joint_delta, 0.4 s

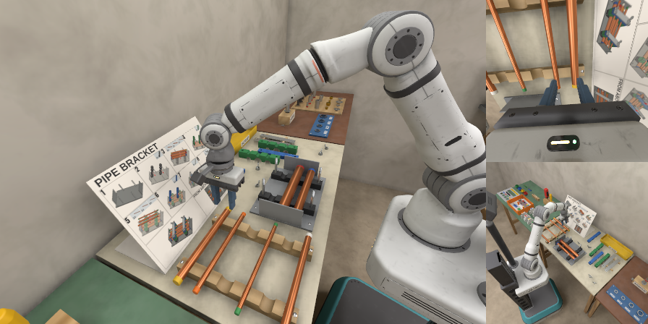R joints -35 34 89 0 57 -68, 540 340 117, 1 0 -100, 97 25 1, 38. Torso joints 491. Base. Camera 185 661 558, 55 -63 -54, -77 -64 -4

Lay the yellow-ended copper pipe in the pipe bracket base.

R475568432502497524500 B500500500
